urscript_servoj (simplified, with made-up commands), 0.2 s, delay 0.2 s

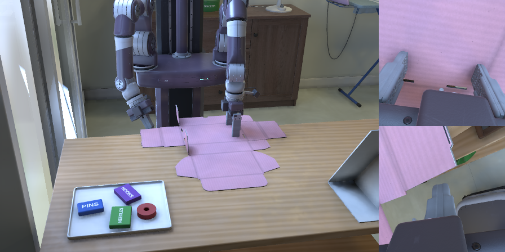R joints 22 -3 78 100 108 36 -111, 354 -174 735, 44 42 -79, -18 -82 -54, 0. L joints -9 35 11 107 0 26 -81, 437 127 775, 0 0 -100, -100 1 0, 87. Torso joints 589. Base. Camera 1811 -260 1514, -88 14 -46, 15 99 1
right: servoj([0.3822, -0.0595, 1.3654, 1.7491, 1.8934, 0.6259, -1.9328])
right: rq_move(255)
left: servoj([-0.1612, 0.6190, 0.1930, 1.8723, -0.0028, 0.4574, -1.4150])
left: rq_move(19)
set_torso([0.589])
set_base([0.000, 0.000, 0.0000])

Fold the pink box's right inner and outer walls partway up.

right: servoj([0.3310, 0.0610, 1.3283, 1.6434, 1.9309, 0.6079, -1.9104])
left: servoj([-0.1606, 0.6470, 0.1782, 1.8742, -0.0074, 0.4499, -1.4057])
left: rq_move(17)
set_base([0.000, 0.000, -0.0003])
